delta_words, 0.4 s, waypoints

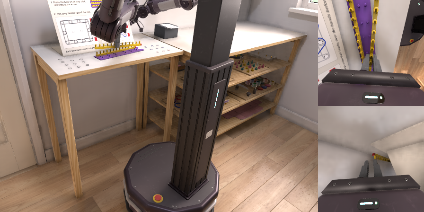R -255 366 1520, -82 57 -8, 10 0 -100, 14. L -190 357 1190, -6 100 3, 54 6 -84, 9. Base. Camera 1216, 3 51 86, 100 -7 0

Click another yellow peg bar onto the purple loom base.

R right 0 L right 11 down 10 away 13 tipnear 2 ccw 12 tipright 4 close 9 B500500500
